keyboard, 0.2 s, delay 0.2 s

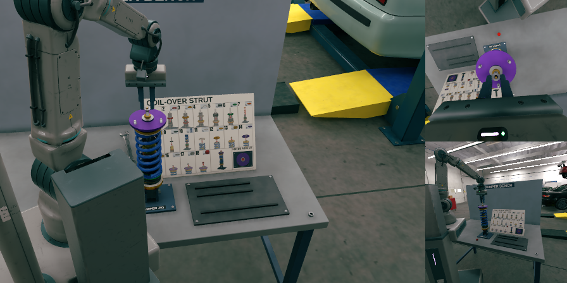R -153 652 995, 0 100 0, -99 0 -11, 18. Base. Camera 1053, 4 62 79, 100 -6 0

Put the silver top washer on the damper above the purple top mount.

> f4 x3
